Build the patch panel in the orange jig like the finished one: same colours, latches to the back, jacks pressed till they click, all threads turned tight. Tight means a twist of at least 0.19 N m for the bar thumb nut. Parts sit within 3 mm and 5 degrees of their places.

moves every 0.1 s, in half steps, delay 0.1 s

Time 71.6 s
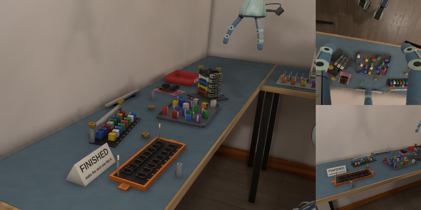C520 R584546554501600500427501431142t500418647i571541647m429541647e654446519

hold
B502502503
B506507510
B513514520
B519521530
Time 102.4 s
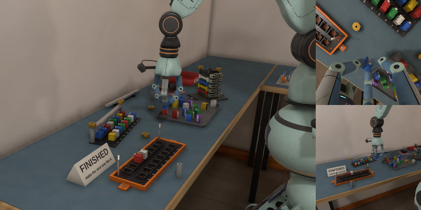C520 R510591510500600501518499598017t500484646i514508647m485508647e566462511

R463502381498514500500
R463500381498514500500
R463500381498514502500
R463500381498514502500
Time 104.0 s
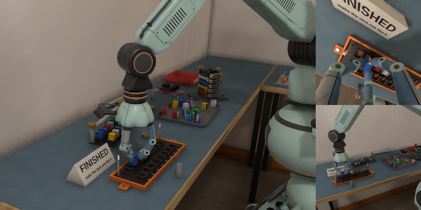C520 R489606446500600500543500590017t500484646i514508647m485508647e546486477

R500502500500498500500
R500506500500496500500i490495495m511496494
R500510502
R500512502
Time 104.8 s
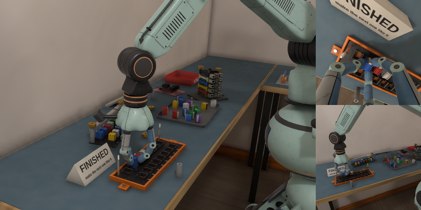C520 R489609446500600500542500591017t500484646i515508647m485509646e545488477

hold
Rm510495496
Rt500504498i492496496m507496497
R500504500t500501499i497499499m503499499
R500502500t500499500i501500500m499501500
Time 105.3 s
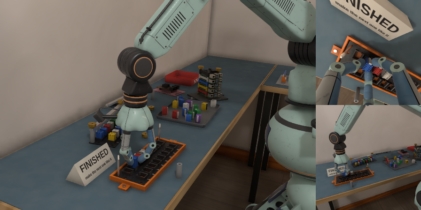C520 R489609446500600500542500591018t500484646i515508647m485509646e545488477

Rt500497500i503502500m497502500
R500498500
R500482500
R500468500t500499500i502501500m501500500
R500472498500502500500t500498501m500500501
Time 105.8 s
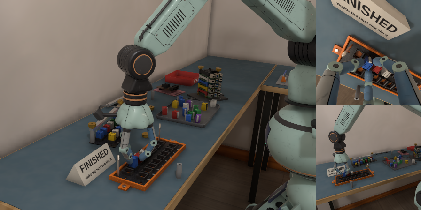C520 R489607446500600500542500591024t500481646i517510647m482511646e546487477

R500484498500504500500t500503501i495498500m503498501
Ri495498500
R500500498t500505500i495498500m504497500
Rt500505500i495497500m505497500
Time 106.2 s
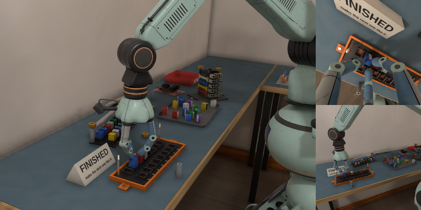C520 R489604446500600500543500590019t500483647i514508647m484509647e547485478

Rt500505500i495497500m505497500
Rt500505500i495497500m505497500
Rt500505500i495497500m505497500
R500502500t500505500i495497500m505497500
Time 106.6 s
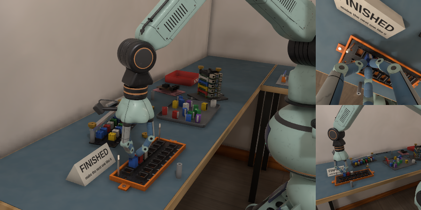C520 R489604446500600500543500590006t500489647i509505647m490506647e547485477

R500506500t500505500i495497499m505497499
R500516500t500502500i498499499m502499499
R500524500t500504498i494496497m506496497
R500526502t500505498i494496497m506497497
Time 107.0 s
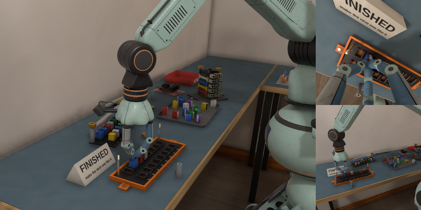C520 R489605446500600500543500590000t500492647i506504647m493504647e547485477

R500526500
R500522500t500514492i483491489m517491489
Rt500523485i473485478m527485478
Rt500527481i468482472m532482472
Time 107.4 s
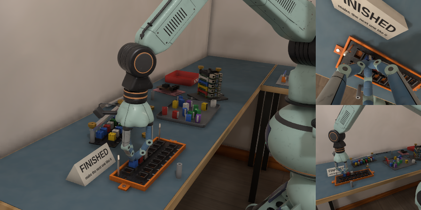C520 R489607446500600500543500590000t500492647i505503646m494503646e546486477

Rm531483473
R502514502t500524484i472484476m528484477
R502490502t500520487i476486481m525487481
R503460505500498498500t500519488i477487483m523488483
R510438526500484500500t500511492i485492489m515492489
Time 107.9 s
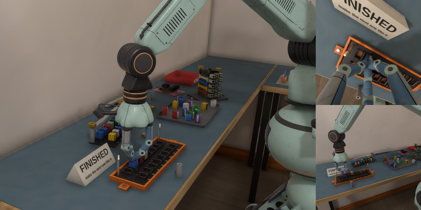C520 R489606446500600500543500590000t500493647i505502646m494502646e546486477

R523440552498468502500t500496498i501501497m499501497
R532464583496452501500t500486500i513507500m488508500
R539488605496440499500t500486500i514508501m487509501
R542500613498436500500t500490501
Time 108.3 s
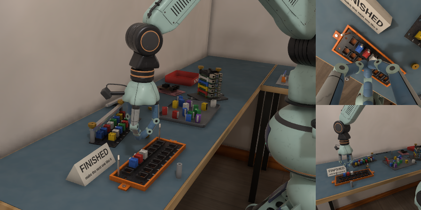C520 R493595456499600498522502597003t500488645i508504644m492504644e553475485

R544500613498434502500
R545500612496434501500
R546500616496432501500
R546500618497432504500
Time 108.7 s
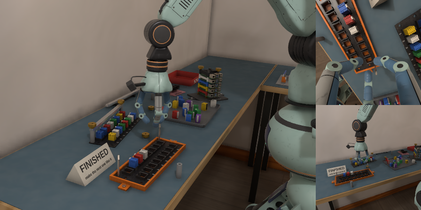C520 R503595480500600494474505596028t500478646i519510646m481511646e559467498

R544500613497434504500
R544500613497434504500
R544502613497434504500
R544500613497434506500
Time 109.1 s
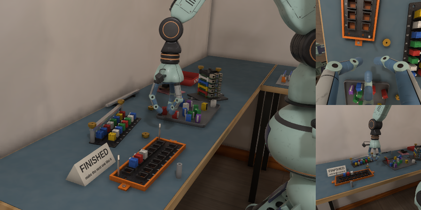C520 R513595505501600491431507572028t500478646i519511646m481511646e565463511

R544500613497434506500
R544500613497434506500
R543504609497436506500
R537514594499444506500
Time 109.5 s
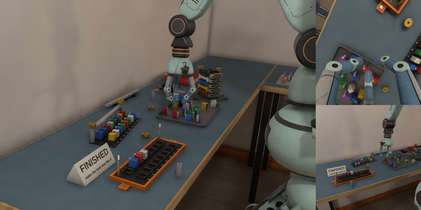C520 R523595530501599487405505531028t500478646i519511646m481511646e570462522

R529526579499450506500
R519536551499462504500
R510540528500474502500
R503526510500486502500
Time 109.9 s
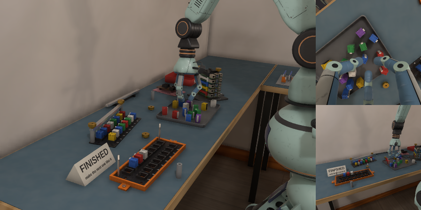C520 R530600547501599485400501495028t500478646i519511646m481511646e570465531

R500510502500494500500
hold
hold
R500512502500502500500
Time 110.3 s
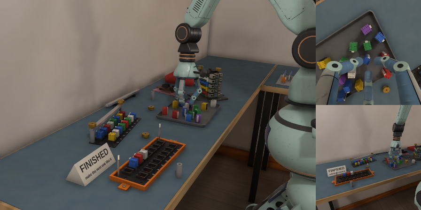C520 R530603548502599485401500488028t500478646i519511646m481511646e568467533

R502524502500504500500
R500530502
R500528500
R500522500
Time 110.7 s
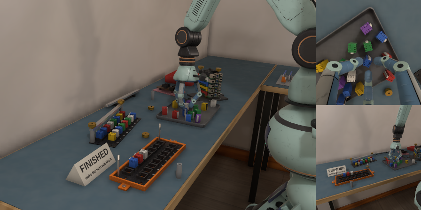C520 R530607548502599485400500490028t500478646i519511646m481511646e565470535

R500516500t500504500i496498500m504498500
R500508500
R500502500t500504500i496498500m504498500
Rt500504500i496498500m504498500
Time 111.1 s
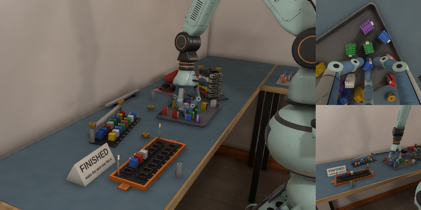C520 R530611548502599485400500490023t500481646i517509647m483510646e563472536

Rt500504500i498499500m500499500
Rt500502499i497499498m503498498
Rt500504497i493496496m507496496
Rt500506496i490494494m511494494
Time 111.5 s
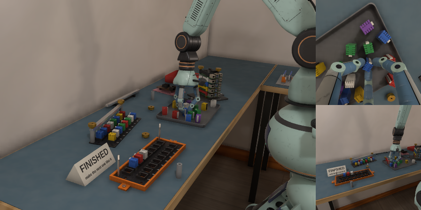C520 R530611548502599485400500490019t500483647i515509647m484509646e563472536

R500496500i491495496m510495496
R500474500m509495496
R498448498500502500500
R494424483502516498500
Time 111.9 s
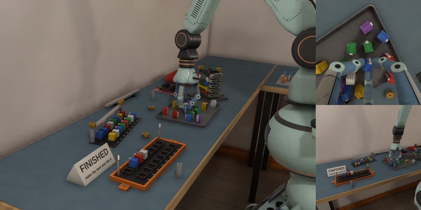C520 R530607548502599485400500490018t500484646i515508646m485509646e564470535

R487416462503532496500
R472436427505548497500
R460466399505558497500
R452486384503562496500
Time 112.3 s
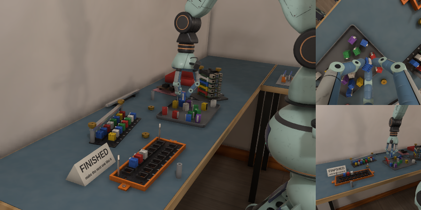C520 R526592537500599489402502518018t500484646i515508646m485509646e573461525

R451496380503564496500
R453500380502564498500
R453502376502566498500
R453502378502566500500
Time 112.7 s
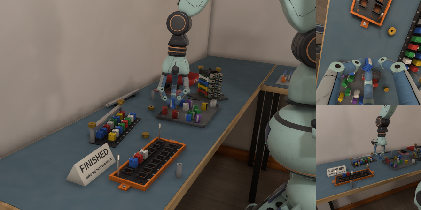C520 R515591511498600493421502561018t500484646i515508646m485509646e571460514

R453502380502566500500
R453500380500566500500
R451500378500566502500
R453502380500564502500
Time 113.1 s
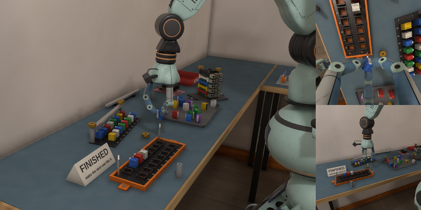C520 R505591485496600498459500591018t500484646i515508646m485509646e565463502

R453502380499564504500
R452502382499564504500
R454500382499566504500
R454500382499564506500
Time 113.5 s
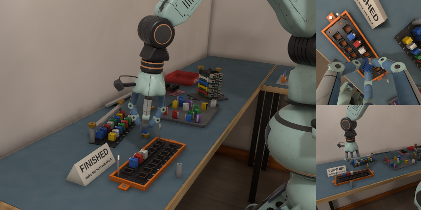C520 R494591460493600502506499600018t500484646i515508646m485509646e558470488

R457506389499560506500
R472538427497542504500
R487568466497522504500
R495570491
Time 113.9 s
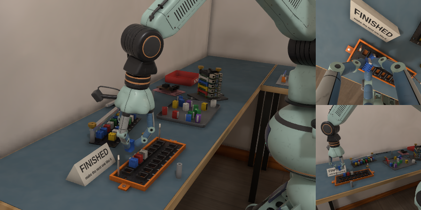C520 R486597440491599505542499591018t500484646i515508646m485509646e552480475

R498556500500502502500
R500530502
hold
hold
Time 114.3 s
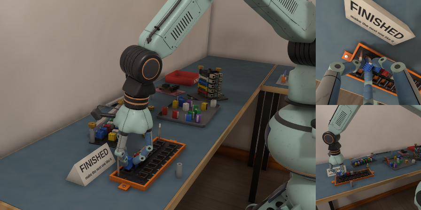C520 R486606440490599505544500590018t500484646i515508646m485509646e547487472

R500500500
R500502500
hold
R500504502500496498500
R500510500
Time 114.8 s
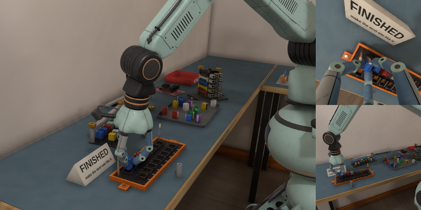C520 R486607440490599505544500590018t500484646i515508646m485509646e547487472

R500514500
R500514500t500506498m510496495
R500512500
R500510500
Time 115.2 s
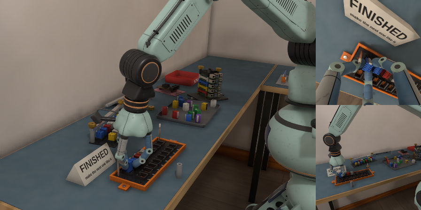C520 R486609440491599505542499591017t500484645i515508646m485509646e546489472

hold
R500508500
hold
hold
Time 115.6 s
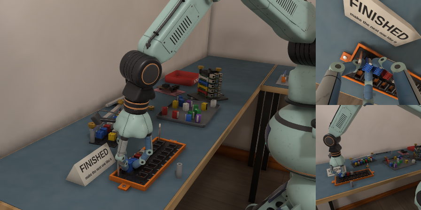C520 R486609440491599505542499591017t500484646i515508646m485509646e546489472

R500504500t500503499i496498498m505497498
R500502500t500499500i499500500m501500500
Rt500498500i502501500m498501500
R500498500t500497500i502501500m498501500
R502482500
R502468498500500498500
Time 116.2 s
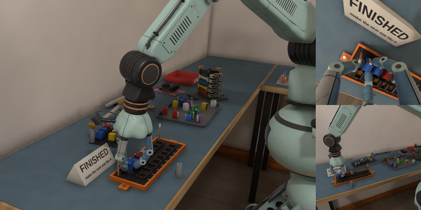C520 R486609440491599505542499591022t500482646i516509646m483510646e546489472

R500470500495502489500t500499500i501501500
R496482501490502482500t500503501i497498501m503498501
R494494501492502487500
Rt500504500i496498500m504497500
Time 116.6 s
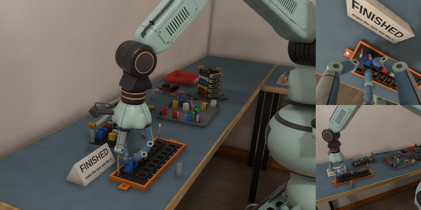C520 R486604440498600502543499590023t500481646i517510646m483510646e547487474

Rt500505500i495497500m505497500
Rt500505500i495497500m505497500
Rt500505500i495498500m505497500
Rt500505500i495497500m505497500
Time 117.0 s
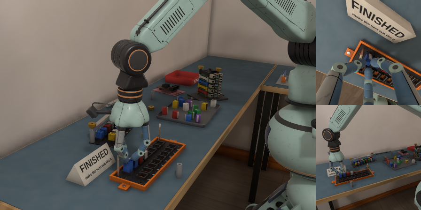C520 R486604440500600500543500590011t500487647i512506647m488507647e546488474

R500502500t500505500i495497500m505497500
R500506500t500505500i495497500m505497500
R500516500t500501500i497499499m503498499
R500524500t500505498i493496496m507496496
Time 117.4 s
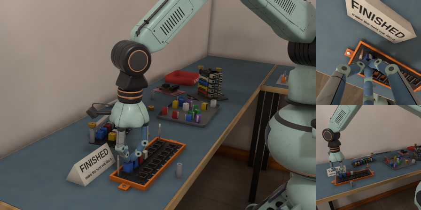C520 R486604440500600500543500590001t500492647i507504648m493504648e546489474

R500528500
R498530498t500508496i491495495m510495495
Rt500509496i490495495m510495495
Rt500510495i489494494m511494494
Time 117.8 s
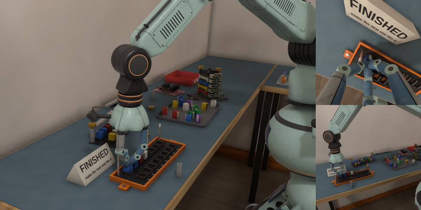C520 R486606440500600500543500590000t500492647i506503646m494503646e545490473

R500522500i488494494m512493494
Rt500511494i487493493m513493493
R500516500t500512494i486492492m514492492
R500490500t500513493i485492491m515492491
R503462505
R512440526498502500500t500506495i491496493m509496493
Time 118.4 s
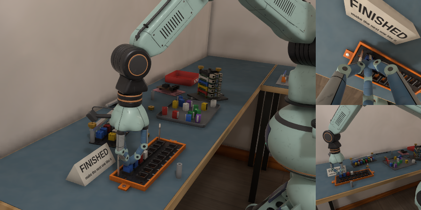C520 R486606440500600501543499590000t500493647i506503647m494503647e545490474

R527440552498504500500t500494498i504503498m496503498
R539464582500506500500t500486500i512507500m488507500
R550488602502508500500t500487501i513508501m487508501
R555498611500508500500
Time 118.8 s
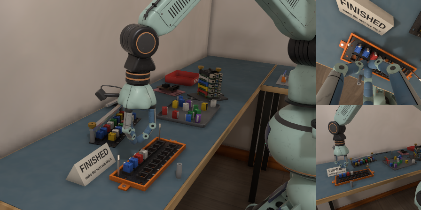C520 R491595450500600500546501589006t500487645i509505645m491505645e552478481

R556500613500508498500
R555500611502508498500
R553500609502508498500
R555500611502510498500
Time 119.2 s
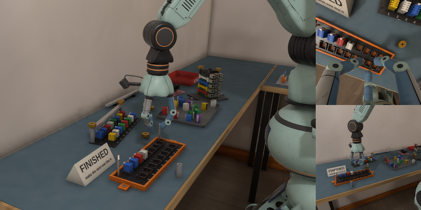C520 R503595474500600500551501586028t500479647i519511647m481511647e559468494

R554500613502510500500
R555500611500508500500
R553500611500508498500
R553502611502508498500
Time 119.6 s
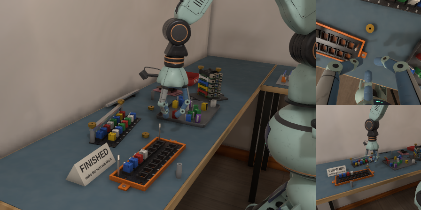C520 R515595498499600499557501582028t500478647i519511647m481511647e566462506

R555502611502508498500
R555500611502508500500
R553502607502508500500
R545512595502508498500
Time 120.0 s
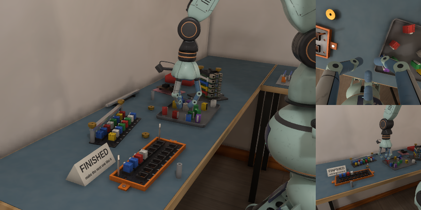C520 R527595522500600499562501578028t500478647i519511647m481511647e573459515

R537524578502506498500
R523534552502504498500
R512538528
R505526511502502500500
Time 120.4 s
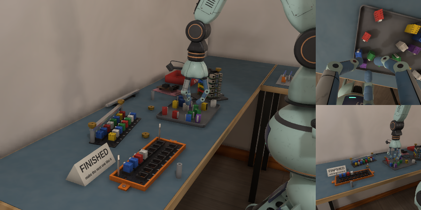C520 R536599539500600499566500575028t500478647i519511647m481511647e573460523

hold
hold
hold
R498514500
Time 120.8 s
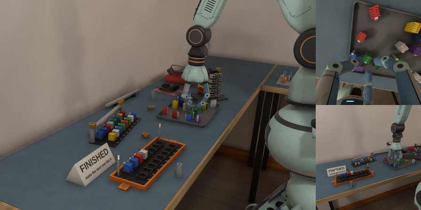C520 R536603540500600500566500575028t500478647i519511647m481511647e571462525

R498526500500498500500
R498530500
R500528500
R500522500
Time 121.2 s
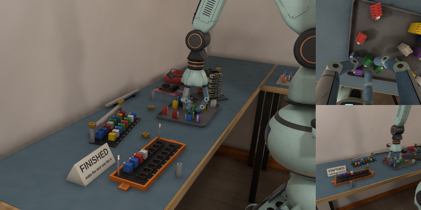C520 R536607540500600500566500575028t500478647i519511647m481511647e568465526

R500516500t500506500i496497500m505497500
R500508500
Rt500506500i495497500
Rt500506500i495498500m505497500
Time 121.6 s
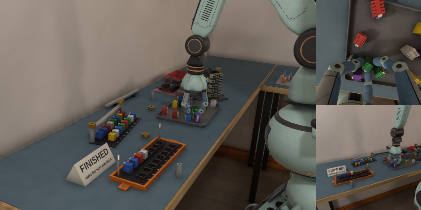C520 R536611540500600500566500575021t500483647i517509647m483509647e565467528

Rt500503498i496498498m504498498
Rt500506497i493496496m508495496
R500498500t500508495i490494493m511494493
R500474500i490494494m510494494
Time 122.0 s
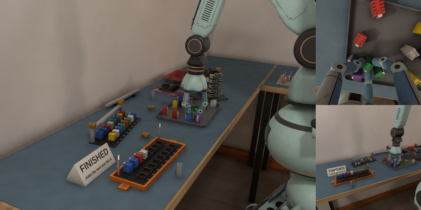C520 R536611540500600500566500575018t500484647i516509647m485509647e565467528

R498448498500496500500
R495430489500476500500t500507497i490495496
R491424478500452500500
R480440459500430498500
